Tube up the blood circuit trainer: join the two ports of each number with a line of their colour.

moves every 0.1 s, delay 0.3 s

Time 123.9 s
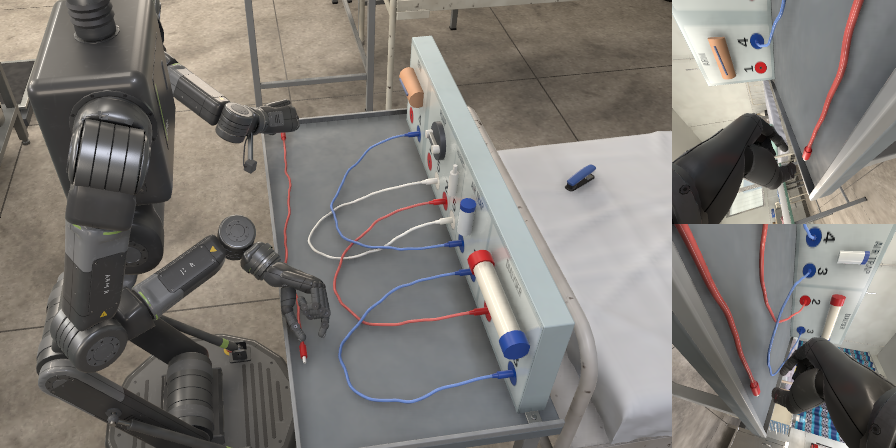C543 R488754445518558421598494518011t515529624i515565625m506544574r490540566l479540560e399727425 L467755608492559581401505487010t515471624i515435625m507457574r490460566l479461560e386703612

R505515500e507501499 L502508499
R505513500e509501497 L501507499
R505509500e508501497 L501505499
Rt502500500
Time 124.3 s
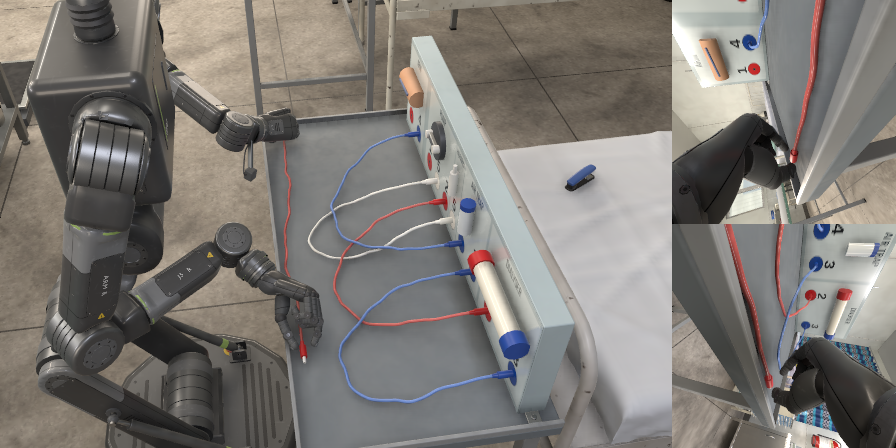C543 R485759444515558420599494515011t515529624i515565625m506544574r490540566l479540560e399727423 L466760608493559581401505488010t515471624i515435625m507457574r490460566l479461560e386705610

R502503499 L501502500
Rt504498501 L501501500t503501500
hold
R500501499t505497501 Lt504501500
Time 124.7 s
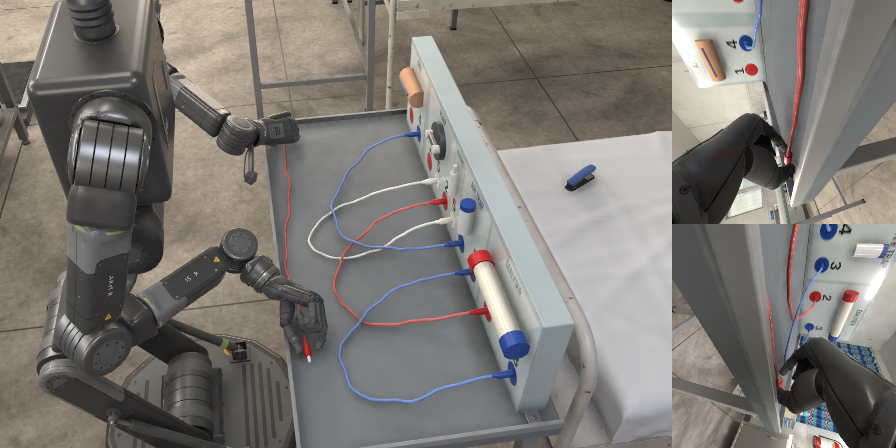C543 R487763444515558420599494515010t513530624i515565625m506544574r490540566l479540560e402727422 L467762608493559581401506488009t513471624i515435625m507457574r490460566l479461560e386706609

Lt505501500
Rt503504500i500496500 Lt503496500i501505500
Rt502504500
Ri500495500 Li501506500
Rt502505500i500495500 Lt502496501i501507500
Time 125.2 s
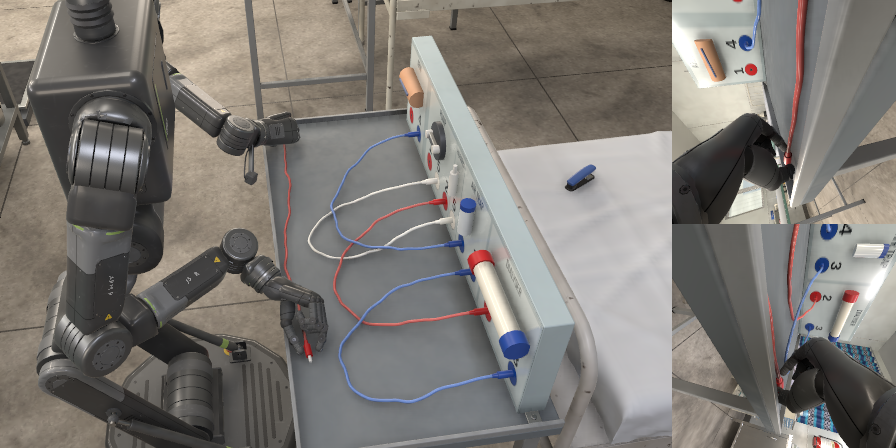C543 R487763444516558420599494515010t513530624i515565625m506544574r490540566l479540560e402727422 L467763608493559581401505488010t512471624i515435626m507457574r490460566l479461560e386706609

Ri501495500 Lt502496500i501507499
Rt502505500i501494500 Lt502496500i501508499
Rt502501500i500497499 Lt502496500i501507499
Rt502506498i501492497r500500499l500500499 Lt502494498i501508497
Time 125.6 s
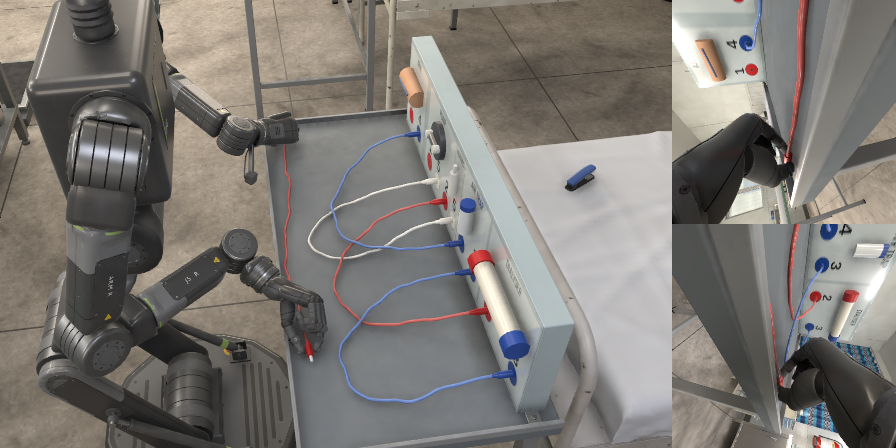C543 R487763444516558420599494515004t513534624i515561626m506544574r490540566l479540560e402727422 L467762608493559581401506488004t513467625i515440627m507457574r490460566l479461560e386706609

Rt503511496i502487495m500500497r500500497l500500497 Lt503488496i502513495m500500497r500500497l500500498
Rt504515495i503484494l501500497 Lt503484494i503517493l501500497
Rm500500497r500500497 Lt503485495i503516494m500500497r500500497
Rt503513496m500500497r500500497l501501498 Lm500500497r500500497l501499497
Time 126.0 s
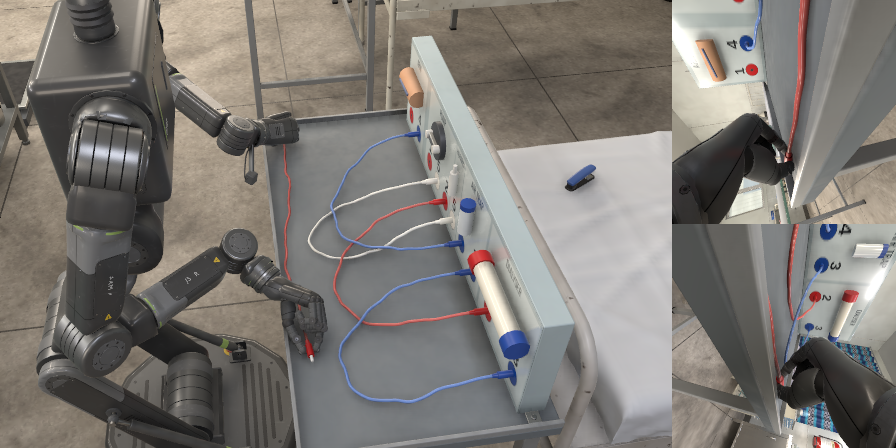C543 R487763444516558420599494515002t513535624i516559626m506544574r490540566l478540559e402727422 L467762608493559581401506488001t513466625i516442626m507457574r490460566l479461560e386706609

R500500499m500500497l501500498 L500499499m500500497r500500497
R500496500m500500497r500500497l500500498 L500496499500501501500m500500497l500500498
R500488502500498501500m500500497r500500497l500500498 L499488498500502501500m500500497r500500497l500500498
R501477505500495501500t502511496i502488496m500500497l500500498 L499477497500505501500t502491497i502512496m500500497l500500498
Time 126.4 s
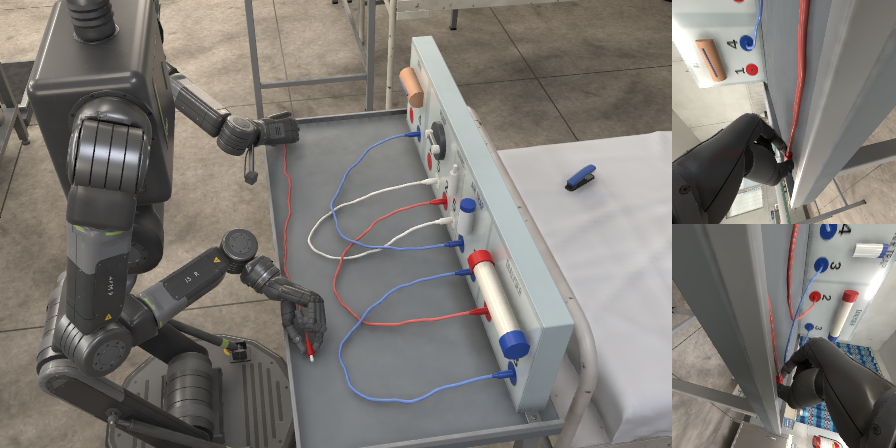C543 R487763444516558420599494515000t514536624i516559626m506544570r490540562l479540556e402727422 L467762608494559581401506488000t514465624i516442626m507457570r490460562l479461556e386706609

R503468509500491501500t501507498i501492498m500500497r500501497l500501498 L500466497500508500500t501494499i501508498m500500497r500499497l500499498e499474522
R508461514500488501500t501506498i500493498m500500497 L504460500500512500500m500499498r500499499
R519462519500484501500m500500499 L513461505500516501500t501493498r500498499l500499499
R531468523500482501500r499502500e527505496 L527468511500518502500
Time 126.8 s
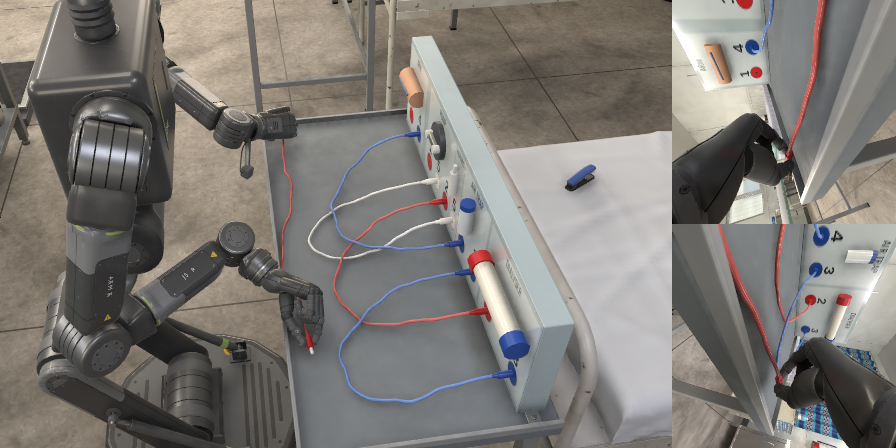C543 R487757446519558421598495519001t514536624i517558626m507544566r490540559l479540553e401727422 L466757607497559581400505492001t514465624i517443626m507456566r490460559l479460553e386703611

R539476526500480501500e536506496 L538476517500519501500
R543481528500480501500t501508498i501492497e539505498 L544481520500520501500i501509497
R541486531500480501500t501509498i502490497m500500499r500501499e539504501 L542485519500521501500t502491497i501510496
R536491536500480500500t501511497i502489496l500501499 L538490517500520501500t502489497i502511496m500500499r499499499l500499499
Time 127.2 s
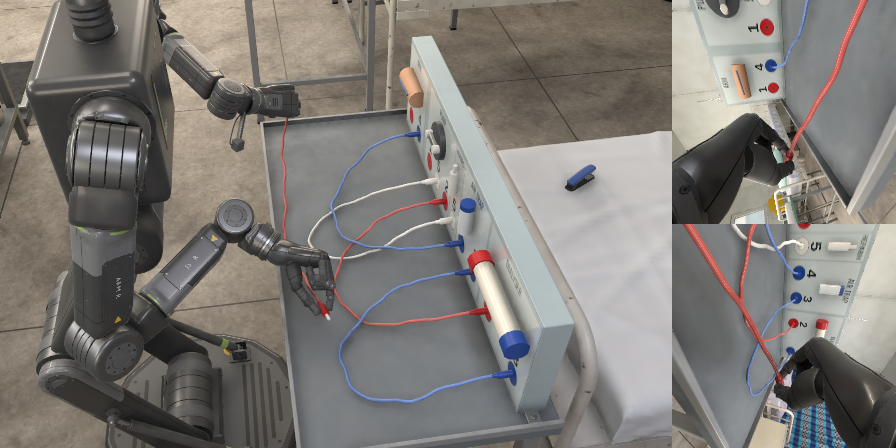C543 R495743454535559427592496540002t514535624i516559626m507545564r490542557l479541552e407728420 L473743610514559580401504514001t514466624i516443626m507456565r490458557l478459552e388688623

R530496541500479501500t501512496i502488496 L533495515500520501500t502487496i502512495
R527498545501479501500t501513495i502486495r500500499 L532497514500520501500t502486496i502513495
R525500548501479501500t501514495m500500499 L530499512499521501500t502485495i502515494m500499499r500499499
R523501549501480501500 L529501510499520501500
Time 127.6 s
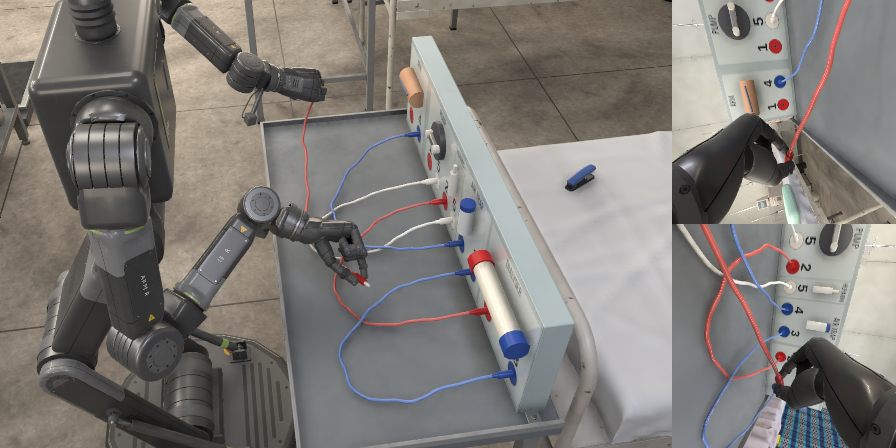C543 R511738468553558438577497564001t514536624i516558626m507545564r490543557l478541552e422730421 L490738617534559573409502540001t514466624i517443626m507455564r490458557l478459552e394673630

R520502552500480501500 L527502507500520501500
R517503555500481501500 L525503503500519501500
R515504558501481501500 L523503499499519501500
R513504558501481501500 L521503497499519501500
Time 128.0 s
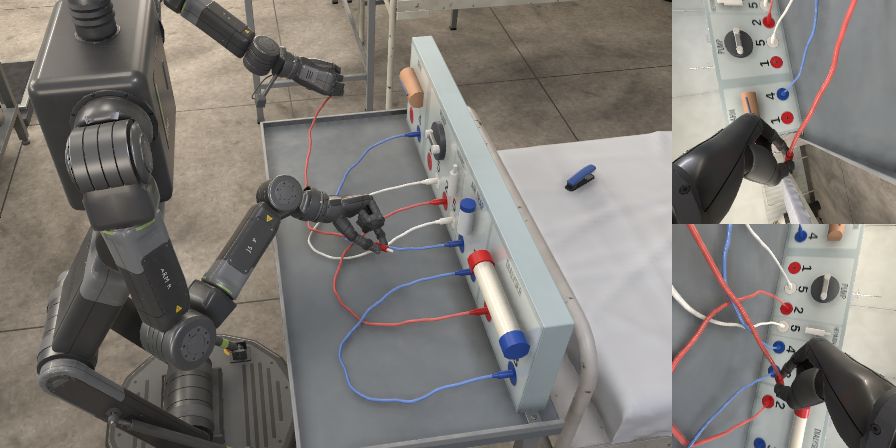C543 R521738488567559455557498582000t514536624i516558626m507545563r490543556l478542551e435730425 L502738622552560561423501564001t514466624i517443626m507455563r490457556l478458551e396668632

R512504559501481501500 L521503496500519500500t501490497i501511496
R511504560501482501500 L520503495500518500500t501488497i501512496
R509506560501482502500 L518504493500517501500t501489497i501511496
R506507559500483502500 L516504490500517501500t501493498i501507498
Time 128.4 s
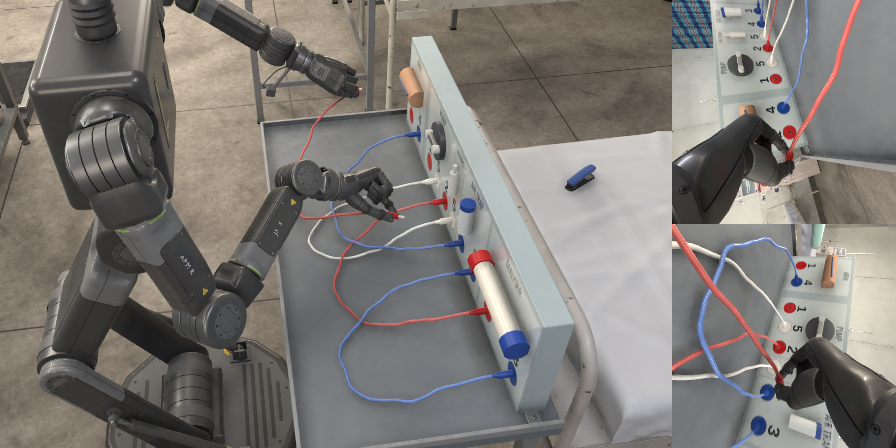C543 R527739512576560473534499594000t514536624i516558626m507545563r490543556l478542551e447728434 L512739622565561546442501582001t514466624i517443626m507455563r490457556l478458551e401670632

R504507559500483501500 L514505487500517501500m500501501r500500501
R502507560501483501500e528481532 L513507485499516501500r500501501l501501501
R503508556501485501500e533475528 L514507486499514501500
R507509547501488501500e535471526 L516508488500512501500
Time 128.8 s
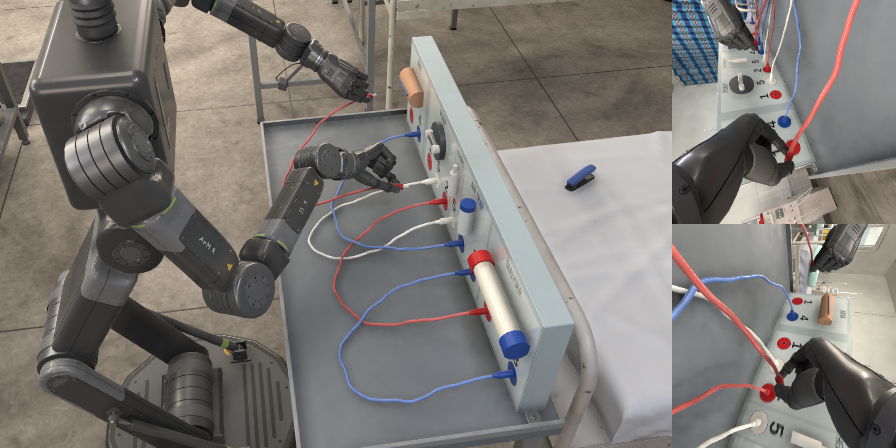C543 R531742537579561491511500599000t513536624i516558626m507545563r490543556l478542551e458724445 L519742618574561529463500593002t514466624i516443626m507455563r490457556l478458551e409670632

R513510534500492501500e531471522 L519509492500508501500
R518511523501495501500e524474520 L522510495500504500500
R520512514e518477519 L523511498
R520512510e513479520 L522510500
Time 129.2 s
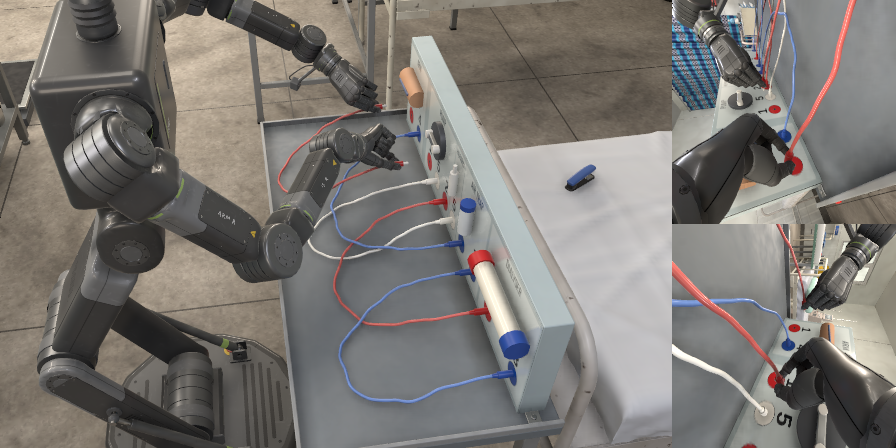C543 R533745558579561506492500600000t513536624i516558626m507545563r490543556l478542551e470715457 L525745613577562515481500598002t514466624i516443626m507456564r490458557l479459552e417675630

R517510509e510482520 L518508500
R512507506e507486516 L513506500
R507503503t501511497i502488496 L507503499
Rt501507498i501492497 L503499499
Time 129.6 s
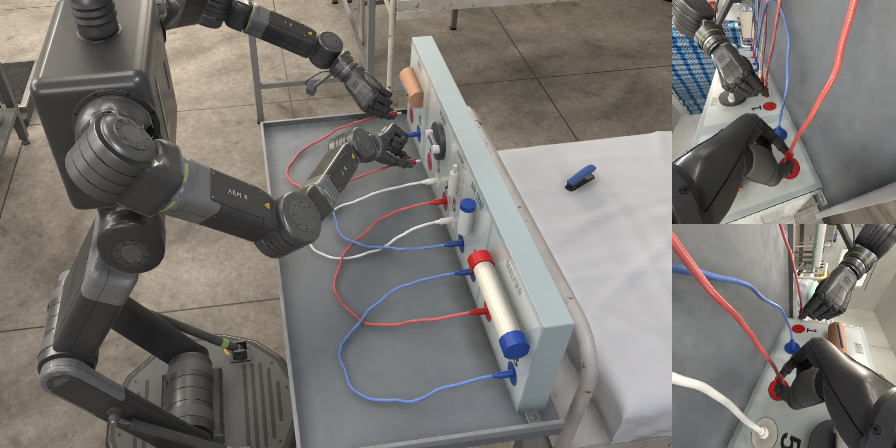C543 R542750565578562509489500599000t513536624i516558626m507545563r490543556l478542551e478705465 L535750613577562513483501599002t514466624i516443626m507456564r490458557l479459552e427681625

Rt501506499i501493498m500500501
Rt501506498r500500501l501499501
Rm500500502
hold
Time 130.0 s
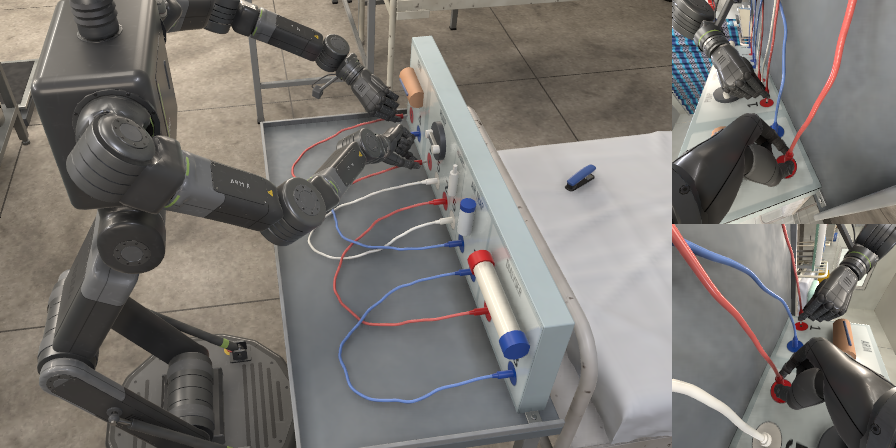C543 R544752566578562509489499599001t513535624i516558625m507545563r490543556l478542551e480701469 L538752613577562513483501599002t514466624i516443626m507456564r490458557l479459552e431683623

hold
R498498499 L498498499
R497497499 L497497499
hold
hold
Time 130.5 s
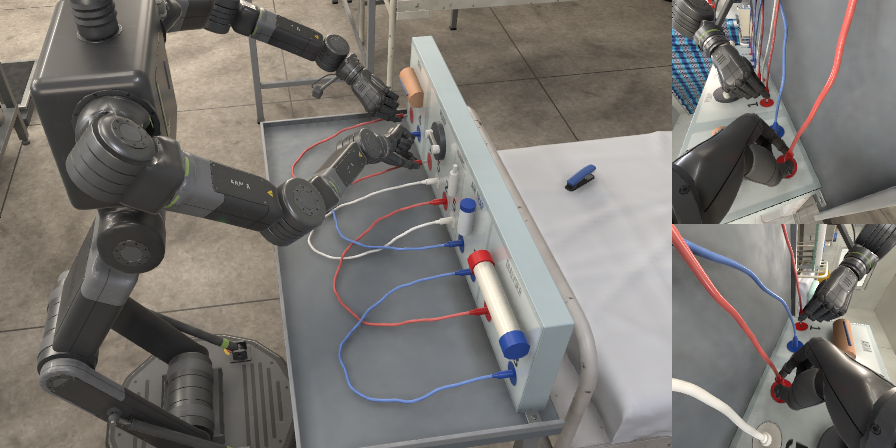C543 R544752566578562509489499599002t513535624i516558626m507545565r490543557l479541552e480701469 L538752613577562513483501599002t514466624i516443626m507456564r490458557l479459552e431683623

hold
R501499499500505501500e499497508 L502498498500498501500
R502499500499509503500 L504498498500497502500
R503498500499508502500e501493512 L505498498
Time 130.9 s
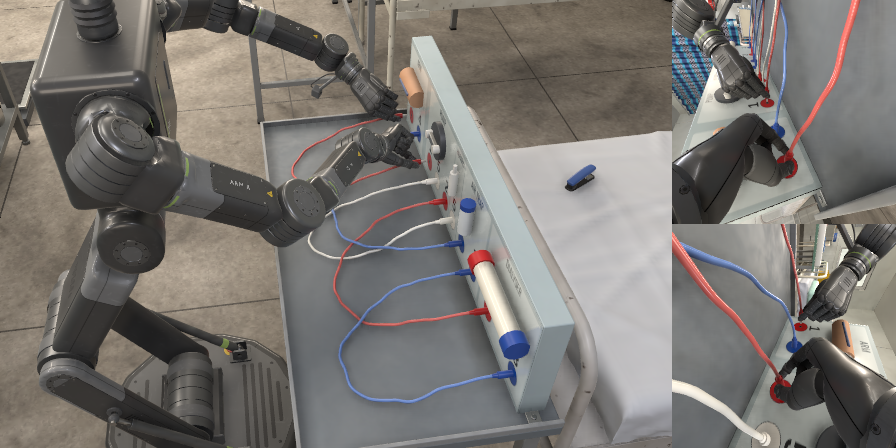C543 R544752566578562509489499599002t513535624i516558626m507545565r490543557l479541552e480702468 L537751613577562513483501599002t514466624i516443626m507456564r490458557l479459552e430683623

R504498500 L505499499
R504498499e505492504 L505498499
R503498499e504492504 L504497499
R504498498e504492503 L503498500
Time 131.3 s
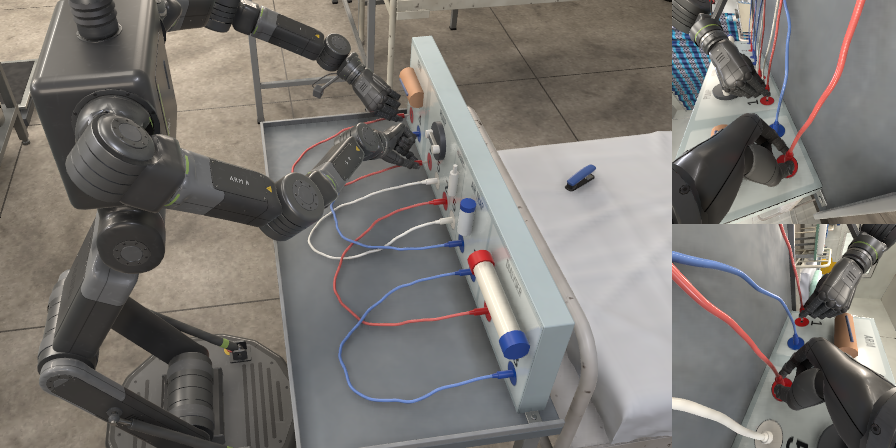C543 R545752566577564502497500600002t513535624i516558626m507545565r490543557l479541552e480700471 L538751613576563515480500598002t514466624i516443626m507456564r490458557l479459552e432682623

R503499498e503493504 L503499500
R503498499e503493504 L503498500
R504498499t501508498e503493504 L504498499
Rt501509497i501492497 Lt501491498i502509497m500500501
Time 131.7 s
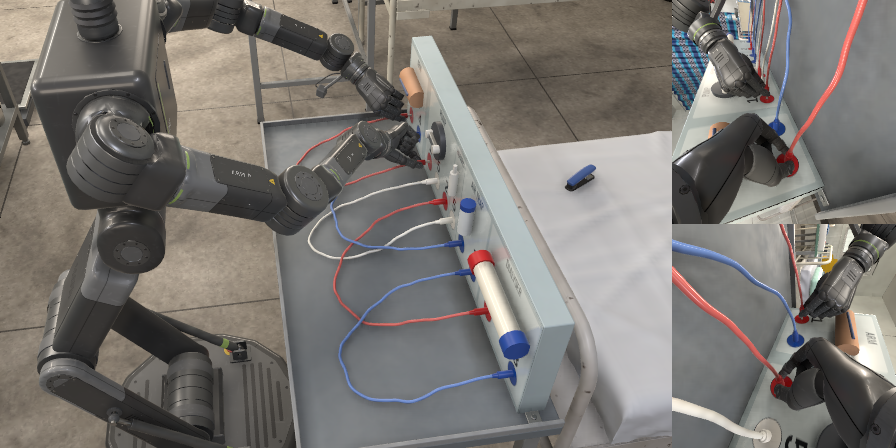C543 R547752566577564501498500600002t513535624i516558626m507545565r490543557l479541552e482698472 L541751613576563515480500598002t514466624i516443626m507456564r490458557l479459552e434683622

Rt502511497i502490497m500500499r500500499 L502498500t501490497i502511496m499500500
Rt502512496i502489496m500500498l500501499 Lt501488497i502512496m500500499r500499499l500499499
Rt502513496i502488496 Lt501487496i502513496
Rt502515495i502486495 Lt501485495i502514495
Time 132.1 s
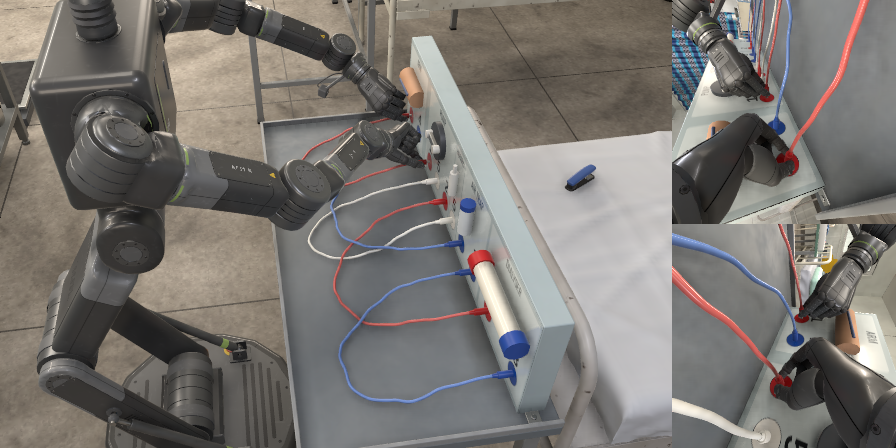C543 R547752567577564502498500600002t513535624i516558625m507545565r490543557l479541552e483696473 L542751613576564515481500598001t514466624i516443626m507456564r490458557l479459552e435683622

Rr500501499 Lt501484495i502516494
Rt502516495i502485495 Lt501484494m500499499
R501499498 L501498499
R502499498 L502498499
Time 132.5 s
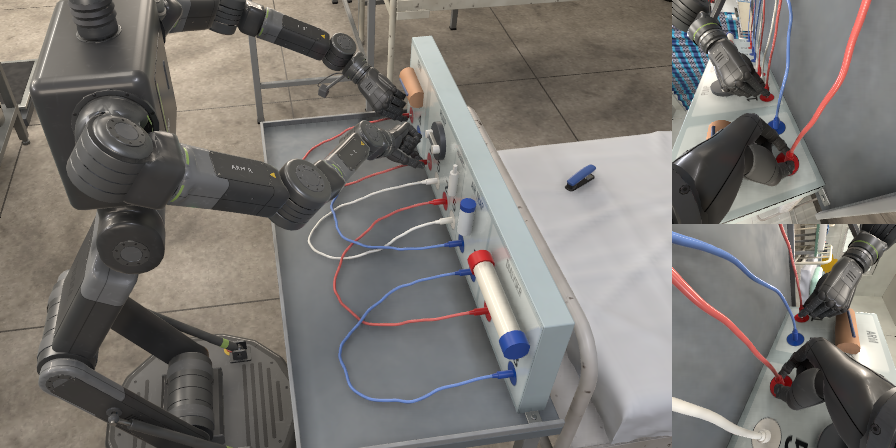C543 R548752567577564502498500600001t514535624i516558625m507545563r490543557l478542551e483695473 L542751613576564515481500598001t514466624i517443626m507456563r490457556l478458551e435683622

R504499498 L503498499
R505499498 L503498500
R505499498 L504498500
R505499497 L504498500
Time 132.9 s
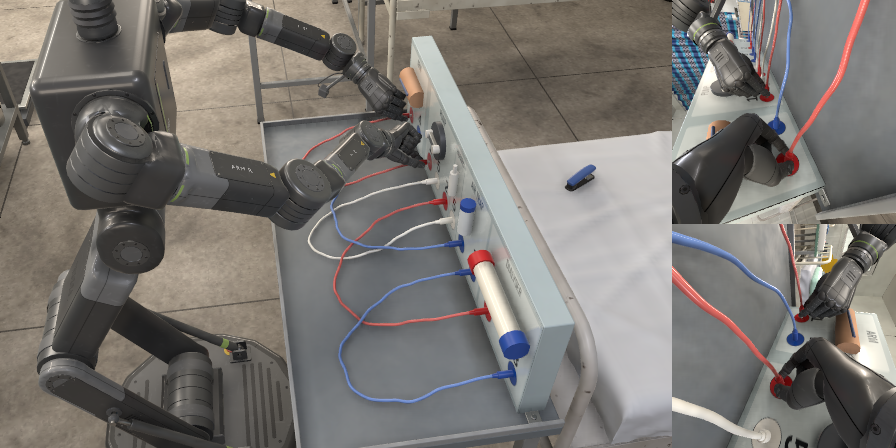C543 R548752567577564502498500600000t514536624i516558626m507545563r490543556l478542551e483695473 L542751613576564515481500598001t514465624i516444626m507455562r490457556l478458551e435683622

R506499497 L505498500
hold
hold
R503501498t501513496i502487495 L502500500t501487496i502514495
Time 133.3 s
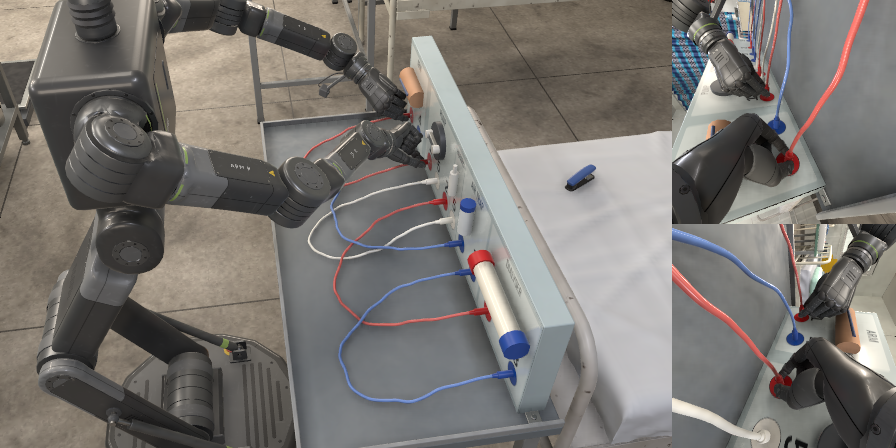C543 R548752567577564502498500600000t514536624i516558626m507545563r490543556l478542551e483695474 L542751613576564515481501598001t514465624i516444626m507455562r490457556l478458551e436683621

R502502498t500505498i501495498 L501501499t500494498i501506498
R500502497t500499500i500501500 L499501499t500501500i500499500
R499501497 L499500499t500501500
Rt501499500i500502500 L499499499t501501500i500498500
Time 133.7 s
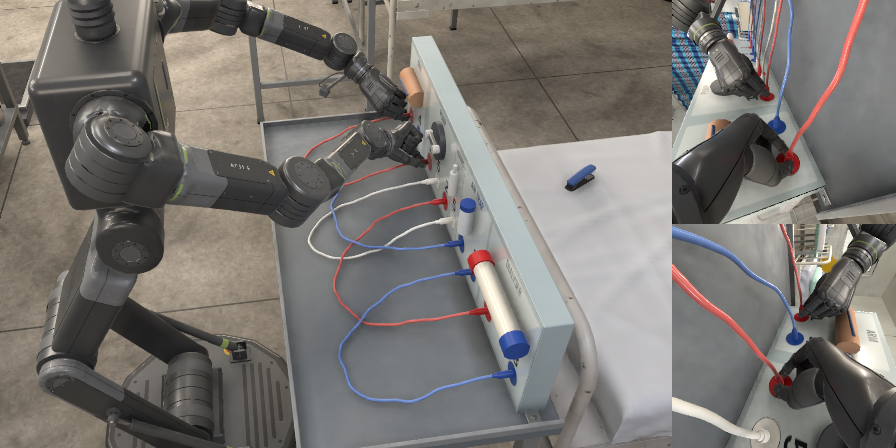C543 R548752567577564502498500600000t514536624i516558626m507545563r490543556l478542551e483695474 L542751613576564515481501598001t514465624i516444626m507455562r490457556l478458551e436683621

R499500498501500500500t501498500i500501500 L498499499t501502500i500498500
R494499497502497497500t500495500i499504500m500500501r500500501 L493499499499501497500t500504500i499495500m500500501
R489499497504493495500t500495500i499505499m500498504r500500503l500500503 L488499499498503494500t501506500i499493500m500500502r500502504l500500503
R486500496504491493500m500499507r500498505l500499504 L485499499498504493500t501503500m500501504r500501504l501502505
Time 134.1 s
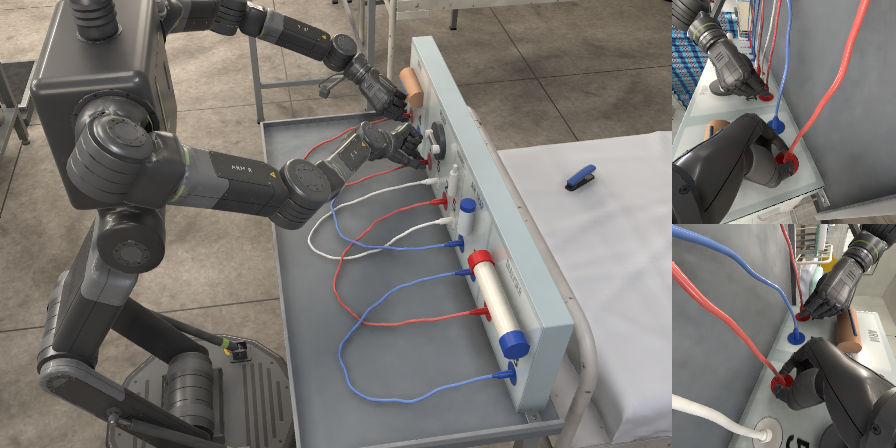C543 R548752566577564501498500600004t514534624i516560626m507545563r490543556l478542551e483696473 L542752613576563515480500598004t513468624i516442626m507455562r490457556l478458551e435683621

R487499497504492493500t501499500i500502500m500500505r500496505l501498506 L486499499498504493500t501500500i500497499m500502508r500503505l501503505
R491499498503495495500m500500503r500498505l500499503 L491499499m500501504r500501506l500502504
Rt501500500i500499500m499500502r500499505 L496499500499501498500m500502505l500500503
Rl500500502 Lm499501504l500500502
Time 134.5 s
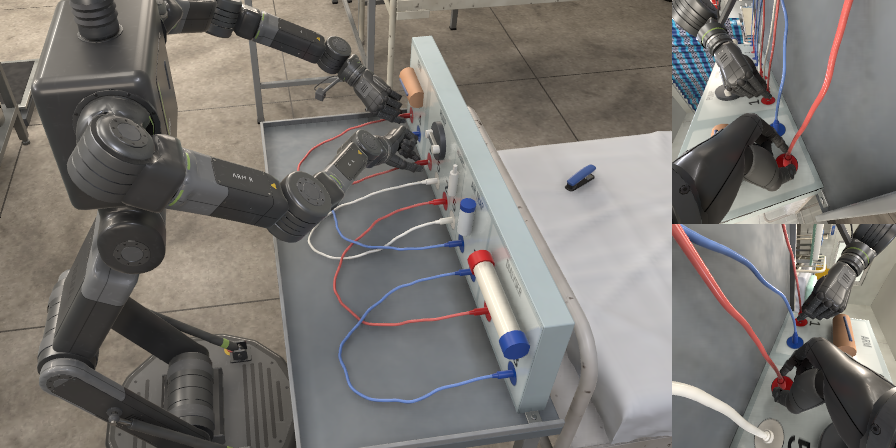C543 R546752566580559510491496599010t514529624i515565625m507543567r490543559l478542553e482699468 L539752613580559511484503599012t514473624i515436626m507455564r490458559l478459554e431686622

Rm500500502 Lr500500502l500500502
Rm500500502
R498498499t500504500i500496500m500501504l501499502 Lt500496500i500503500m500499502l501500501
L498498499
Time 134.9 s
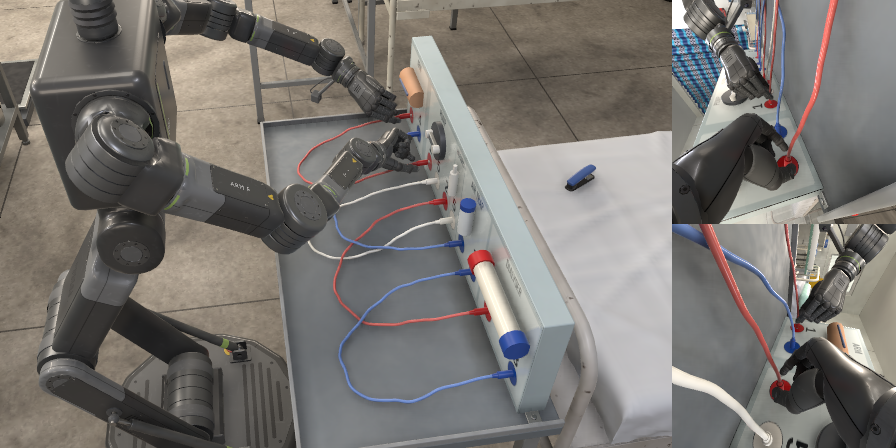C543 R544752566582555515486495599010t515529624i515565625m506543570r490540565l478540557e481702465 L537752613582556509486506599010t515471624i515435625m507458571r490460565l478460558e429687622

Ri500496500l500499501 L498498499t500496500i500503500
R500499499t500504500i501496500 L499498499t500496500i500504500
Ri501496500 Lt500496500
R500498499t500503500i501496500 Lt500496500i500504500
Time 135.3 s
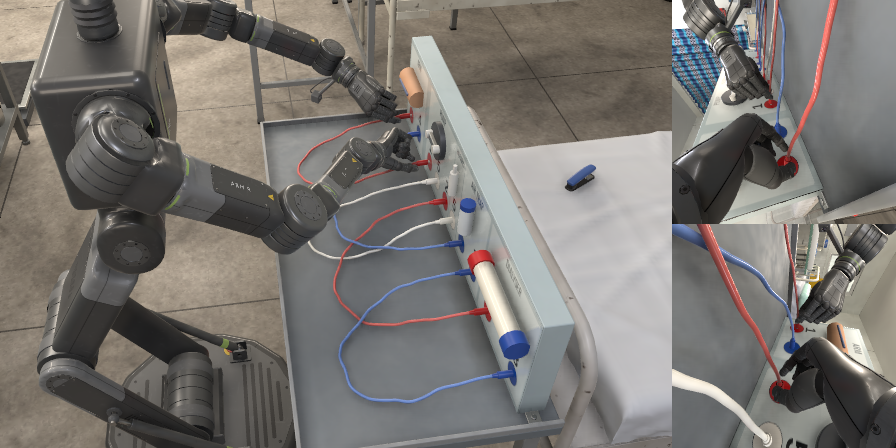C543 R543752566582555515486494599007t515532624i515563625m506544574r490540566l479539560e481702465 L537752613582556509486506599007t515469624i516436625m506457574r490460566l479461560e429687622

Rt500504500i500496500 Lt500496500i500504500
Ri500496500 Lt500496500i500504500
Rt500499500i500495500 Lt500496500i501504500
Rt500504499i501496499 Lt500499500i500501500
